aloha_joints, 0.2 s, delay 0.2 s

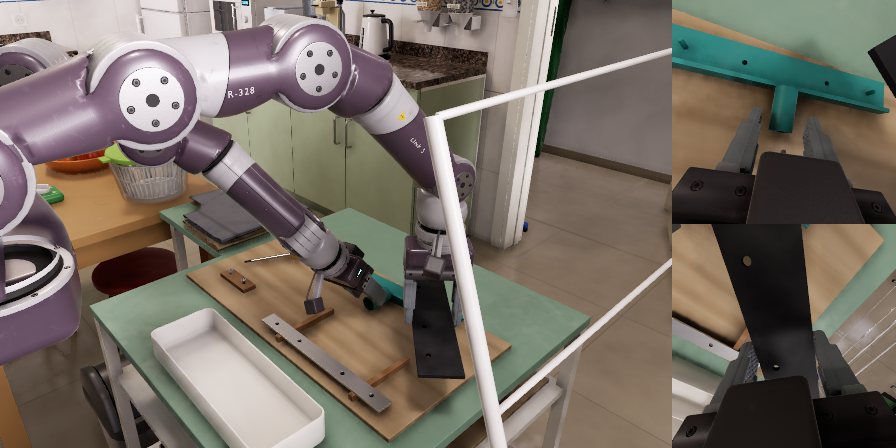R joints 11 73 2 61 0 45 -57, 580 -289 125, -1 1 -100, 71 -70 -1, 62. L joints -33 85 20 33 105 -18 -71, 630 -99 46, 64 -5 -77, 8 -99 13, 47. Torso joints 821. Base. Camera 21 -712 616, 59 68 -44, 75 -66 -1
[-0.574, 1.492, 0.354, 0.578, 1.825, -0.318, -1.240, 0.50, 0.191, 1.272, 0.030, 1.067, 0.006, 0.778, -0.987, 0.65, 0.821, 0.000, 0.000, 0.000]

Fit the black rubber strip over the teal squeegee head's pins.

[-0.563, 1.675, 0.138, 0.565, 1.943, -0.324, -1.373, 0.50, 0.192, 1.270, 0.030, 1.069, 0.007, 0.777, -0.988, 0.55, 0.821, 0.000, 0.000, 0.000]
